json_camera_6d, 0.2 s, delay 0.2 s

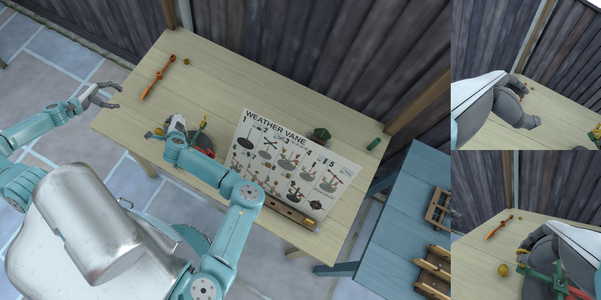R -215 -90 1242, -50 1 86, 49 -82 30, 1, tips 15 37 124, 23 53 125, 6 53 126. L -408 -200 1270, 93 14 33, -1 94 -35, 56, tips 15 -11 124, 21 -82 126, 4 -83 125. Base. Camera 1266, -1 -35 -94
{"right": {"position": [-0.215, -0.090, 1.242], "rotation": [-0.709, -0.577, -0.405, 0.492, -0.816, 0.302], "gripper": 0.001, "thumb": [0.015, 0.037, 0.124], "index": [0.023, 0.053, 0.125], "middle": [0.006, 0.053, 0.126]}, "left": {"position": [-0.408, -0.200, 1.270], "rotation": [0.358, -0.321, -0.877, -0.013, 0.937, -0.348], "gripper": 0.056, "thumb": [0.015, -0.011, 0.124], "index": [0.021, -0.082, 0.126], "middle": [0.004, -0.083, 0.125]}, "base": [0.000, 0.000, 0.000]}

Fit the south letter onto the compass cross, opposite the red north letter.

{"right": {"position": [-0.215, -0.087, 1.249], "rotation": [-0.710, -0.576, -0.406, 0.492, -0.817, 0.299], "gripper": 0.000, "thumb": [0.016, 0.049, 0.119], "index": [0.022, 0.046, 0.123], "middle": [0.005, 0.046, 0.122]}, "left": {"position": [-0.408, -0.200, 1.270], "rotation": [0.358, -0.321, -0.877, -0.013, 0.937, -0.348], "gripper": 0.056, "thumb": [0.015, -0.011, 0.125], "index": [0.021, -0.083, 0.125], "middle": [0.004, -0.083, 0.125]}, "base": [0.000, 0.000, 0.000]}
